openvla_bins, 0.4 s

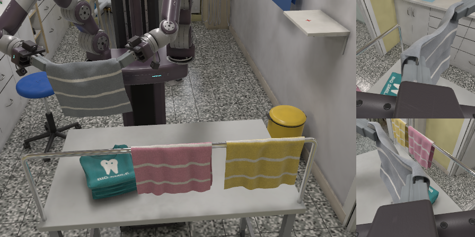R -408 -159 1095, 85 49 -19, -40 37 -84, 2. L -203 -171 1110, -75 59 -29, -54 -32 78, 3. Base. Camera 1696, -1 -82 -57

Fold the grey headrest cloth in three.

123 108 189 135 109 121 0 126 107 189 137 147 135 0 128 128 128
